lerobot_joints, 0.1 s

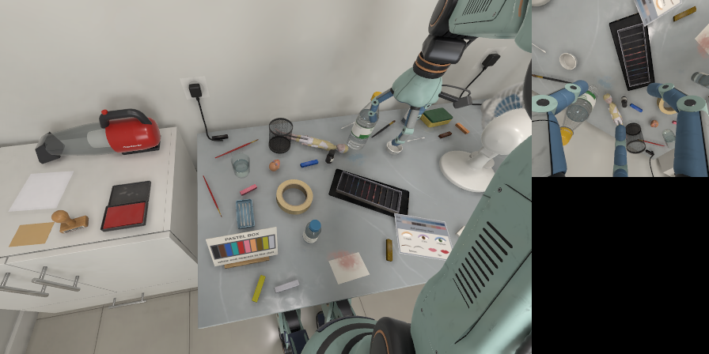R joints 26 11 92 5 68 -129, 422 -200 225, -1 0 -100, -19 98 0, 91, tips 0 -59 147, 44 26 147, -44 26 147. Torso joints 147. Base. Head -10 56. Camera 53 198 635, 55 -10 -83, -18 -98 0
{"j1.pos": 26.3, "j2.pos": 11.0, "j3.pos": 91.8, "j4.pos": 5.2, "j5.pos": 67.7, "j6.pos": -129.0, "grip.pos": 64, "thumb_x.pos": 0.0, "thumb_y.pos": -58.7, "thumb_z.pos": 146.5, "index_x.pos": 43.8, "index_y.pos": 25.6, "index_z.pos": 146.6, "middle_x.pos": -43.8, "middle_y.pos": 25.6, "middle_z.pos": 146.6, "t1.pos": 147.1, "forward.pos": 0.0, "left.pos": 0.0, "turn_left.pos": 0.0, "pan.pos": -10.1, "tilt.pos": 56.0}

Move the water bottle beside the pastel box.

{"j1.pos": 24.1, "j2.pos": 18.7, "j3.pos": 77.4, "j4.pos": 4.7, "j5.pos": 73.7, "j6.pos": -127.9, "grip.pos": 53, "thumb_x.pos": 0.0, "thumb_y.pos": -50.1, "thumb_z.pos": 146.5, "index_x.pos": 37.2, "index_y.pos": 21.3, "index_z.pos": 146.5, "middle_x.pos": -37.2, "middle_y.pos": 21.3, "middle_z.pos": 146.5, "t1.pos": 147.1, "forward.pos": 0.0, "left.pos": 0.0, "turn_left.pos": 0.0, "pan.pos": -10.1, "tilt.pos": 56.0}
